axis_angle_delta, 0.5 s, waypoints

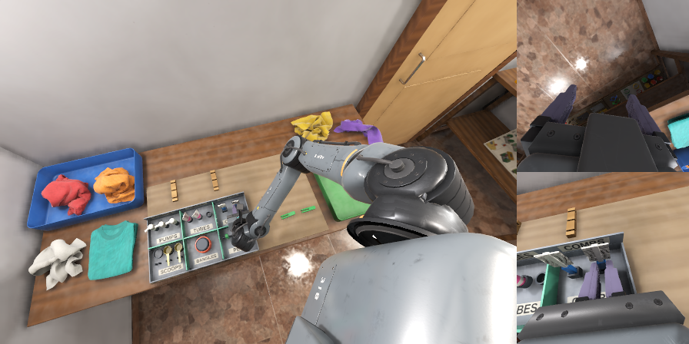R 388 -214 53, 53 -54 -66, -71 -70 0, 14. L 300 400 179, 0 0 -100, 100 0 0, 94. Base. Camera 190 -54 930, 21 -38 -90, -87 -48 0

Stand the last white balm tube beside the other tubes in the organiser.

right position: 0.0 0.0 0.0; gripper: 2.9
left position: 0.0 0.0 0.0; rotation: 0.48 0.32 -0.81 0.2
base: 0.0 0.0 0.0
